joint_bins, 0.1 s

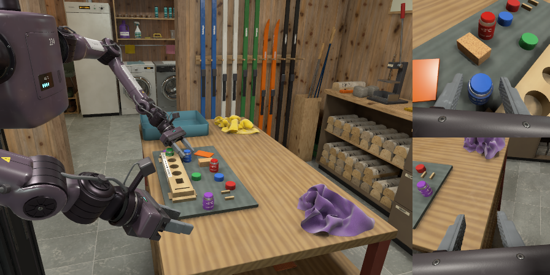R joints 7 94 -46 120 2 -3 -106, 485 -292 1034, 71 42 -57, 50 -86 0, 45. L joints 71 76 -125 94 12 13 -111, 496 330 915, 63 -50 -60, -62 -78 0, 51. Torso joints 858. Base. Camera 505 -786 1414, 6 93 -36, 100 -6 1

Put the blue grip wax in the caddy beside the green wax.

128 128 128 128 128 128 128 105 128 128 128 128 128 128 128 36 128 128 128 128
